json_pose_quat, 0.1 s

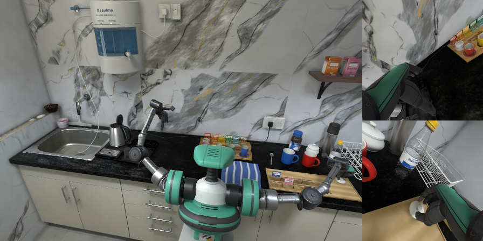R 480 -818 47, 10 -12 -99, 63 -76 15, 28, tips 15 25 124, 24 69 125, 6 68 125, -10 40 67, -21 39 60. L 491 365 308, 0 0 -100, -100 0 0, 96, tips 15 12 123, 21 -106 124, 4 -106 125, -13 -107 122, -28 -104 102. Base. Camera -796 -23 1010, 88 18 -45, 20 -98 -1
{"right": {"position": [0.480, -0.818, 0.047], "rotation": [0.073, 0.938, 0.337, 0.026], "gripper": 0.028, "thumb": [0.015, 0.025, 0.124], "index": [0.024, 0.069, 0.125], "middle": [0.006, 0.068, 0.125], "ring": [-0.010, 0.040, 0.067], "little": [-0.021, 0.039, 0.060]}, "left": {"position": [0.491, 0.365, 0.308], "rotation": [0.000, -0.707, 0.707, -0.001], "gripper": 0.096, "thumb": [0.015, 0.012, 0.123], "index": [0.021, -0.106, 0.124], "middle": [0.004, -0.106, 0.125], "ring": [-0.013, -0.107, 0.122], "little": [-0.028, -0.104, 0.102]}, "base": [0.000, 0.000, 0.000]}

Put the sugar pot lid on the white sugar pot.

{"right": {"position": [0.479, -0.819, 0.038], "rotation": [0.073, 0.938, 0.337, 0.027], "thumb": [0.015, 0.026, 0.125], "index": [0.023, 0.068, 0.125], "ring": [-0.010, 0.040, 0.066]}}
